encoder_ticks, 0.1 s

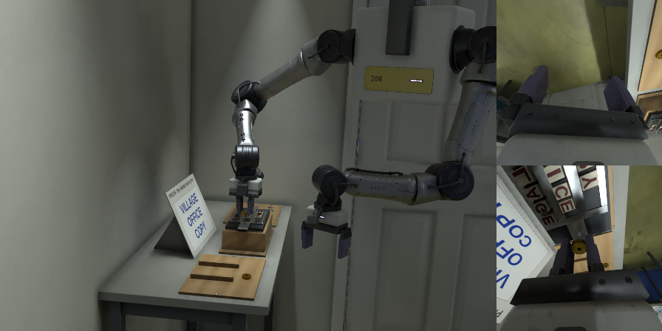R joints 1 64 -45 110 46 -65 -161, 292 -386 128, 0 0 -100, -39 92 0, 22. L joints 21 -1 -42 80 14 -96 41, 449 -2 139, 0 0 -100, 0 -100 0, 94. Torso joints 596. Base. Camera 1644 666 612, -78 -60 -19, -62 79 3
2061,2771,1535,3302,2569,1313,217,22,2293,2040,1572,2953,2204,954,2520,94,596,0,0,2048

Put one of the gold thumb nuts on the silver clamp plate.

2061,2764,1532,3291,2564,1318,214,1,2293,2040,1572,2953,2204,954,2520,94,597,0,0,2048
